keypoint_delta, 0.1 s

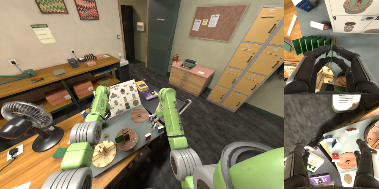R 137 591 395, 0 100 0, -97 0 -24, 126, tips 18 -74 147, 18 74 147, -18 74 147, -18 -74 147. L -311 650 481, -18 98 -10, 84 21 50, 0, tips 19 7 146, 18 -7 146, -18 -7 146, -18 7 146. Base. Head -14 40. Camera 801, 0 64 76, 100 0 0

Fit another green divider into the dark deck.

R500500500500500501500500501 L516489491499500499499500499t500490495i500516492m500516492r500485492
